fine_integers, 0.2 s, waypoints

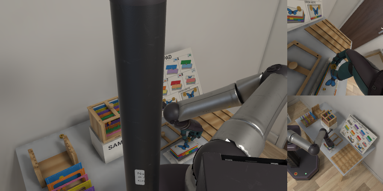R 485 23 51, 0 0 -100, 66 -75 0, 13, tips 11 33 123, 24 61 125, 6 62 125, -10 42 56, -22 41 51. Base. Camera -286 121 811, 81 10 -57, 12 -99 -1
48459,2349,5101,-29386,-11045,-29,1329,1070,3324,12333,2441,6088,12488,637,6218,12454,-1019,4151,5646,-2169,4135,5114,0,0,0

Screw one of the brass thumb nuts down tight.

48448,2380,4847,-30415,-7781,-13,47,2356,4756,11832,2239,5418,12238,606,5629,12224,-1019,4304,5593,-2120,4117,5095,2,1,-1
